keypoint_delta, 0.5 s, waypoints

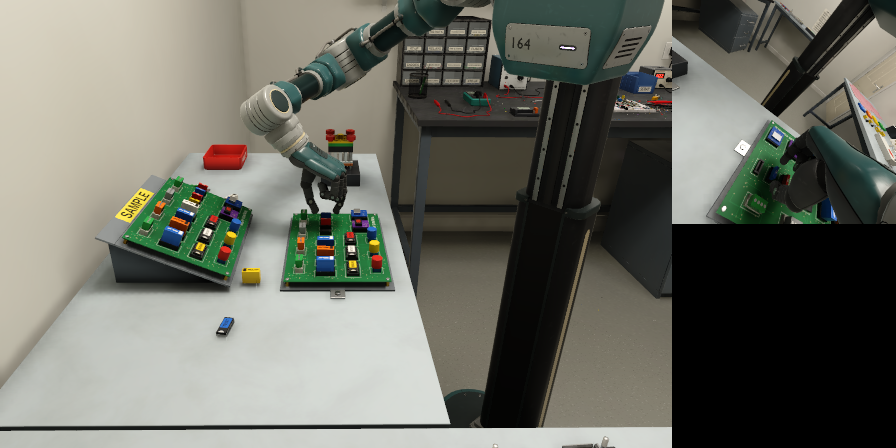R -17 404 910, 1 100 -1, 100 -1 1, 15, tips 15 26 124, 15 67 126, 7 44 72, -10 41 64, -22 40 58. Base. Camera 456, 0 44 90, 100 -1 0

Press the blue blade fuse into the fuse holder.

R501494501506501499493501499t500504501i501494500m500500501r500499502l501499502 B500500500
